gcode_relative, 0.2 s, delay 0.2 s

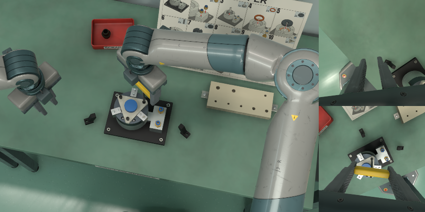R 536 46 215, 0 0 -100, -64 -77 0, 79. L 474 306 159, 0 0 -100, 83 -56 0, 29. Base. Camera 119 -40 1328, 32 3 -95, 13 -99 1

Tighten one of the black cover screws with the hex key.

T1 G91 G1 X-0.3 Y0.5 Z0.1 A0.2 B0.0 C24.8 S69.0
